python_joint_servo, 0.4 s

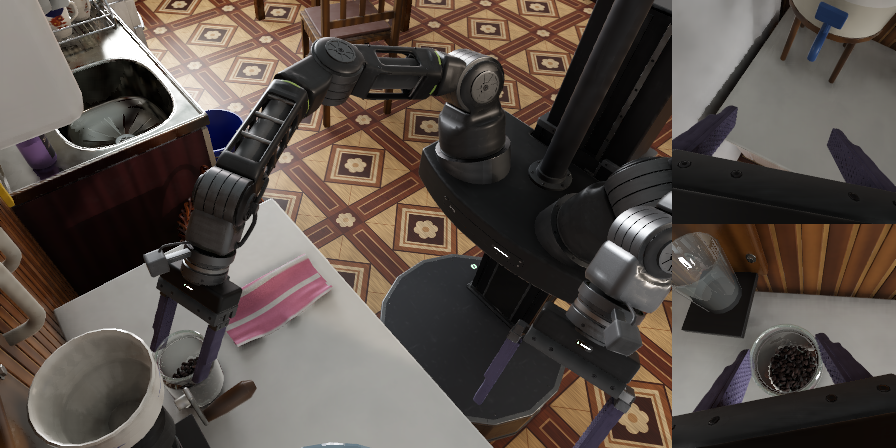R joints 15 65 58 59 101 -55 19, 786 -60 974, 55 20 -81, 34 -94 0, 76. L joints -26 -18 -25 135 115 -35 53, 480 311 1040, 61 15 -78, 24 -97 0, 110. Torso joints 537. Camera 785 322 1659, -38 -51 -77, -80 60 0
right.servo_j([0.260, 1.142, 1.018, 1.033, 1.754, -0.964, 0.326])
right.gripper.move(0.076)
left.servo_j([-0.461, -0.320, -0.441, 2.365, 2.014, -0.614, 0.930])
left.gripper.move(0.110)
torso.move(0.537)

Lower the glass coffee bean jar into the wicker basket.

right.servo_j([0.334, 1.020, 1.057, 1.180, 1.734, -1.011, 0.430])
right.gripper.move(0.066)
left.servo_j([-0.462, -0.323, -0.440, 2.364, 2.017, -0.618, 0.927])
torso.move(0.536)
